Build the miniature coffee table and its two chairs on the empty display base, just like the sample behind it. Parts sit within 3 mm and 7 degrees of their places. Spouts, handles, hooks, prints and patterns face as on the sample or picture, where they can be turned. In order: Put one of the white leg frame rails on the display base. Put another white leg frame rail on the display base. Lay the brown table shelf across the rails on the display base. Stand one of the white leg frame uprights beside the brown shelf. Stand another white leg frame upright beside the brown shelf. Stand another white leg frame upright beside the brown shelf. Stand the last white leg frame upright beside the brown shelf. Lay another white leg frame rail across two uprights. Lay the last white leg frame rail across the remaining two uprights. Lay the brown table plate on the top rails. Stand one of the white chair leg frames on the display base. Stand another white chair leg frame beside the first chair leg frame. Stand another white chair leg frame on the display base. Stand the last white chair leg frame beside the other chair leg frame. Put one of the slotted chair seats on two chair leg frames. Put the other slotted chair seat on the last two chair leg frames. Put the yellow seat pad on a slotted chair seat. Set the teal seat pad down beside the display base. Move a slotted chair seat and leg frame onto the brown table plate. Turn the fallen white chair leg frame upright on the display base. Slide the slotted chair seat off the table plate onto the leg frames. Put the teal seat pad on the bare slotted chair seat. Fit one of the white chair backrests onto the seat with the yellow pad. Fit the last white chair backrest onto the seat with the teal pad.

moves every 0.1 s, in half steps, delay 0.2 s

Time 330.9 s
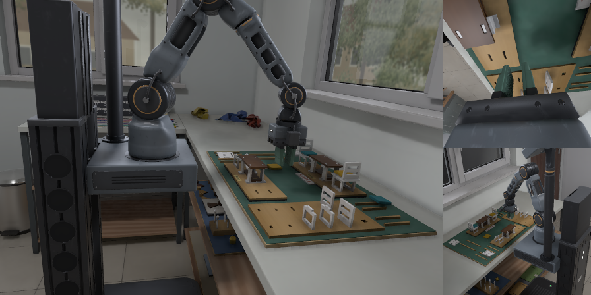C515 R551565461501600500598499521019e491455468

R542510395
R542514398
R542520398
R538524405
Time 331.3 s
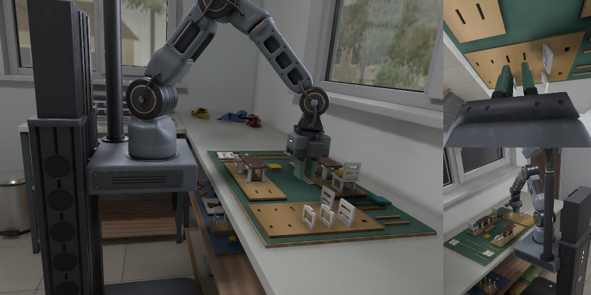C515 R560566439501600500598499521019e499461458

R528528431
R517526459
R508518482
hold
